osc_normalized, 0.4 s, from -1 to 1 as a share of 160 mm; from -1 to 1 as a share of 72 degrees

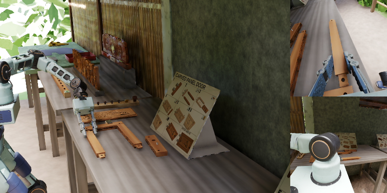R 430 -146 29, 9 -78 -62, -99 -12 0, 35. Base. Camera 366 -1989 686, 17 95 -26, 98 -19 -5

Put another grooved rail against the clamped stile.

[-0.002, 0.035, 0.002, 0.000, 0.000, 0.000, 0.64, 0.000, 0.000, 0.000]
